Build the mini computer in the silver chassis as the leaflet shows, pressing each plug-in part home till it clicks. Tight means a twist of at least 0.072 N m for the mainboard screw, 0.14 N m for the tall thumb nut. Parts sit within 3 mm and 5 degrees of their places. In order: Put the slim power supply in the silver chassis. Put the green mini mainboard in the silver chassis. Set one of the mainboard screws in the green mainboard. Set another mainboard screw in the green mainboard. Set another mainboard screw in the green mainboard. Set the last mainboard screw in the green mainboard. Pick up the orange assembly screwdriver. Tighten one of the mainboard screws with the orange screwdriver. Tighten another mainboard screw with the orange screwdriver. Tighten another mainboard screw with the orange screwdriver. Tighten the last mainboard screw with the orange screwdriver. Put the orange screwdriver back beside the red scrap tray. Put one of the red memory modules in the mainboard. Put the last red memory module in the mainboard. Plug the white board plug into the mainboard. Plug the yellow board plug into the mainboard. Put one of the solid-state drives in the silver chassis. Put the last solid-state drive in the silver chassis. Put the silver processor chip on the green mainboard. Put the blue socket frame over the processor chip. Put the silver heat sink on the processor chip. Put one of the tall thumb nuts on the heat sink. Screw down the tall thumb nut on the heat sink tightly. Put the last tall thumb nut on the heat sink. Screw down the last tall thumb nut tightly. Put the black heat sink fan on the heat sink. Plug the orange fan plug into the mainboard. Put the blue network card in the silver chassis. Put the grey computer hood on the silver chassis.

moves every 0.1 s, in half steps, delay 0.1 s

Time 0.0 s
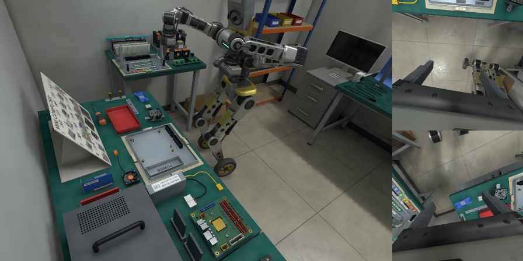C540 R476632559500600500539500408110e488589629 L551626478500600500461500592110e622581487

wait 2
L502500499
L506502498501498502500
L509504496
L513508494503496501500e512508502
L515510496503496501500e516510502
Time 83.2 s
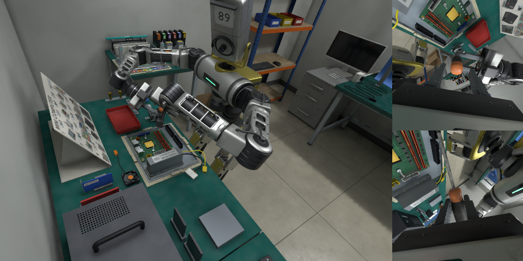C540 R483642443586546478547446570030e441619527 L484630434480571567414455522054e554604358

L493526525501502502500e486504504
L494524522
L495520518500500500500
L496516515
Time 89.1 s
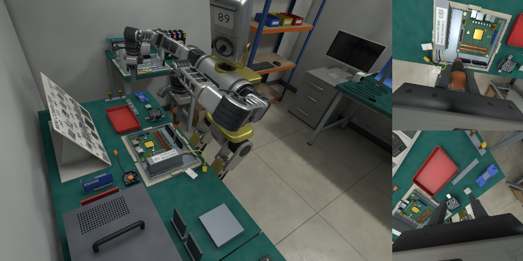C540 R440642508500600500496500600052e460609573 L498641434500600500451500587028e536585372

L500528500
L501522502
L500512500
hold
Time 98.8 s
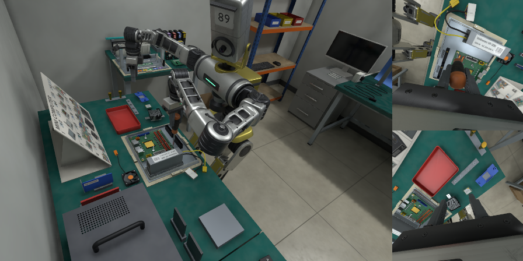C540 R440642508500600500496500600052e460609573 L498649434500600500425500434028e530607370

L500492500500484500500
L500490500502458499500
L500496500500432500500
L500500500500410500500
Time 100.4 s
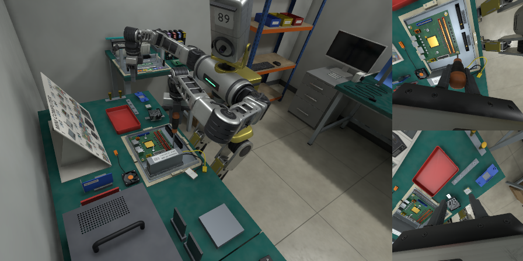C540 R440642508500600500496500600052e460609573 L498648434500600500597500525028e533594371

L500500500500388500500
L500500500500388500500
L502500499500388500500
L500498500502388499500e509474505
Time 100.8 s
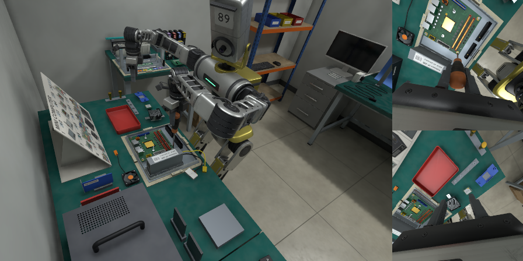C540 R440642508500600500496500600052e460609573 L498648434500600500547500588028e534589372

L500498500502390499500
L500500500500390500500
L502500499500390500500e508472509
L502500499500400500500
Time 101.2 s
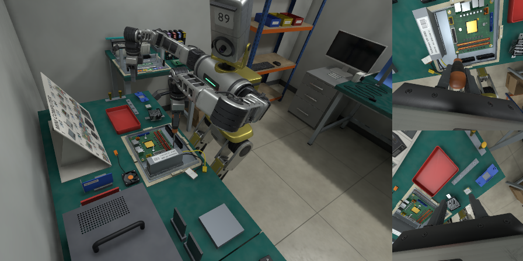C540 R440642508500600500496500600052e460609573 L498648434500600500466500594028e536583373

L500498500500418500500
L500502500500452500500
L500504500
L500508500500498500500
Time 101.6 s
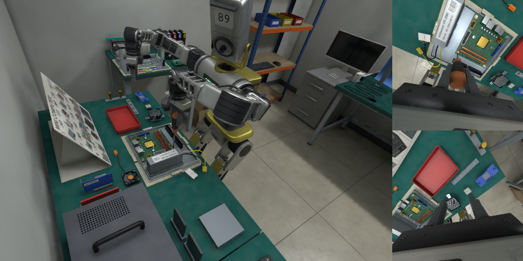C540 R440642508500600500496500600052e460609573 L498648434500600500426500567028e537581374

L500510500500506500500
L500508500500538500500
L500508500502572499500
L500506500501594497500e494522492
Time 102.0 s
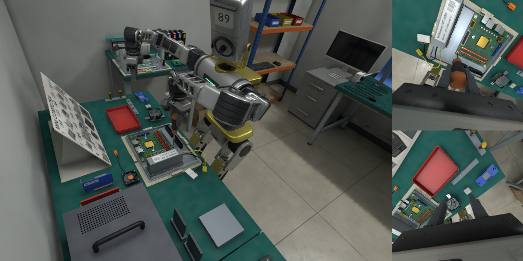C540 R440642508500600500496500600052e460609573 L498649434499600500439500579028e536583373

L500506500499608498500
L501506502500612500500
L502506499500612500500e496526491
L500506500502614499500
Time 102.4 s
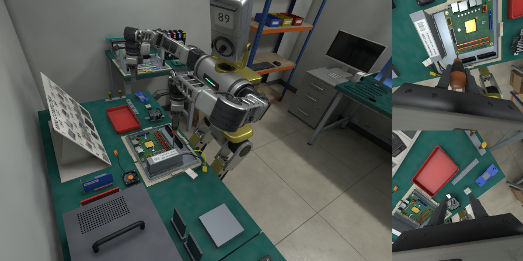C540 R440642508500600500496500600052e460609573 L498649434499600500513500599028e534588372

L500506500499614498500
L500506500499612498500e492522497
L500506500500612500500
L502506499500614500500
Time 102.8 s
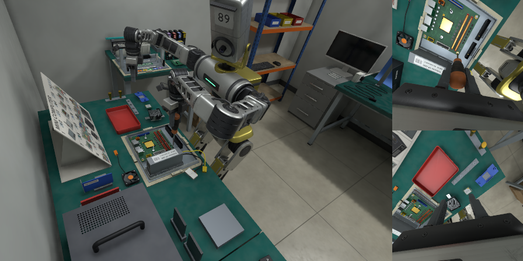C540 R440642508500600500496500600052e460609573 L498649434500600500582500557028e533593371

L502506499500614500500
L500506500500614500500e495520498
L500506500500614500500
L500506500500612500500
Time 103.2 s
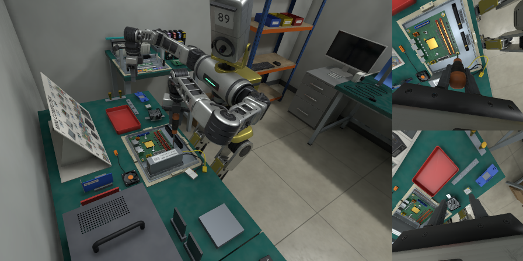C540 R440642508500600500496500600052e460609573 L498649434500600500597500477028e532597370

L500506500500612500500e497520497
L500506500500614500500
L502506499500614500500
L502506499500614500500
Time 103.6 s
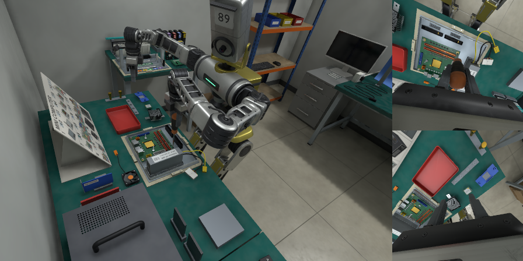C540 R440642508500600500496500600052e460609573 L498649434500600500549500413028e531601370

L502506499500612500500e497518499
L500506500500612500500
L500506500500612500500
L500506500500604500500e499512498
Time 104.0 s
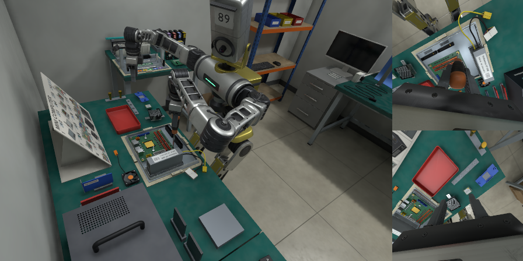C540 R440642508500600500496500600052e460609573 L498649434500600500468500405028e530605370

L500506500500590500500
L500506500502554499500
L500506500502520499500
hold
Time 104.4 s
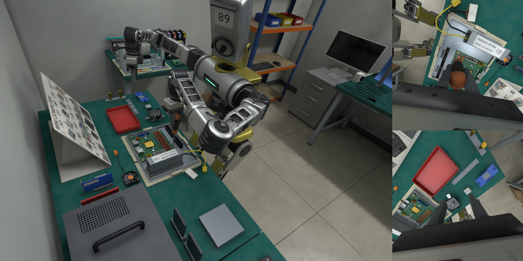C540 R440642508500600500496500600052e460609573 L498649434500600500425500433028e530606370

hold
L500498500500496500500
L500492500502484499500
L500490500502458499500
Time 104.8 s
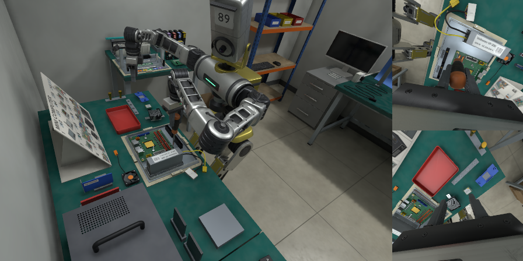C540 R440642508500600500496500600052e460609573 L498649434500600500427500432028e530605370

L500494500500430500500
L500500500500408500500
L500500500500396500500e504480500
L500500500500390500500
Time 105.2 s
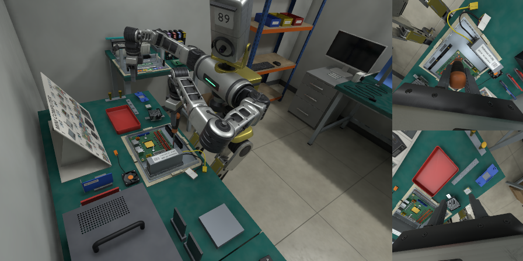C540 R440642508500600500496500600052e460609573 L498648434500600500475500403028e531603370

L501498502500390500500
L500500500500390500500e503480503
L498500501500388500500
L500500500500388500500
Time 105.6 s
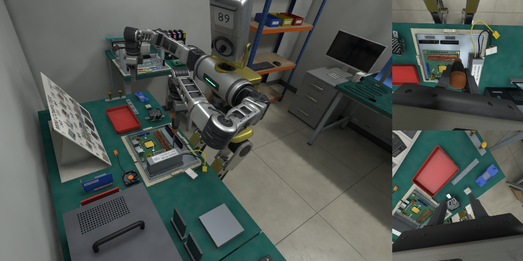C540 R440642508500600500496500600052e460609573 L498648434500600500554500416028e532598370

L500500500500388500500e505478502
L500498500500388500500
L498498501502390499500
L499500498502390499500e506478504
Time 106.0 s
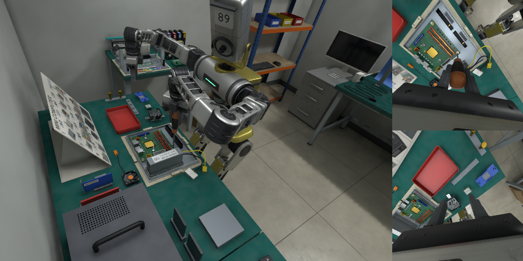C540 R440642508500600500496500600052e460609573 L498648434500600500599500484028e533594371

L499500498500388500500
L500500500500388500500
L500500500500390500500e507476506
L500500500500390500500
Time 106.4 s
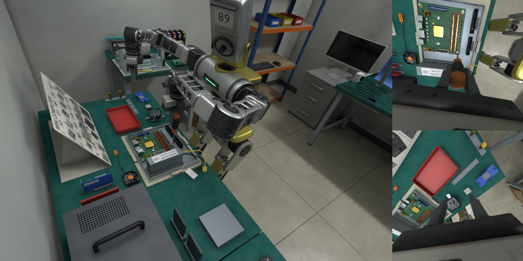C540 R440642508500600500496500600052e460609573 L498648434500600500578500562028e534589372

L500498500502388499500
L500498500502388499500e508474508
L502500499500388500500
L500500500500388500500
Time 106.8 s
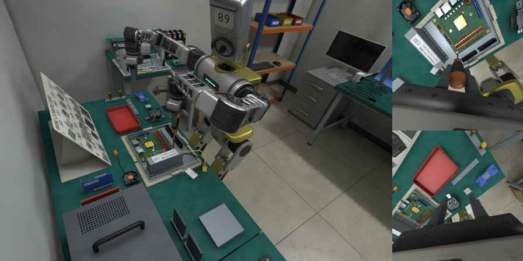C540 R440642508500600500496500600052e460609573 L498648434500600500507500600028e536584373

L500500500500392500500e508474508
L502498499500402500500
L502498499500418500500
L500502500502452499500
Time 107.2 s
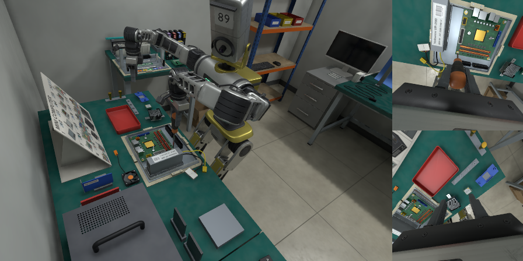C540 R440642508500600500496500600052e460609573 L498648434500600500436500577028e537579375

L498504501500482500500
L500508500
L500510500500506500500
L500508500500538500500e497508497
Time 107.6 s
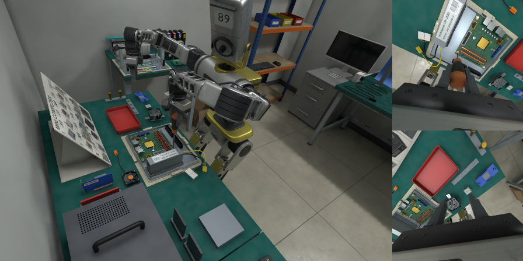C540 R440642508500600500496500600052e460609573 L498649434500600500425500567028e537579375

L500506500502572499500e496516495
L500506500500596500500
L500506500500608500500
L500506500500612500500
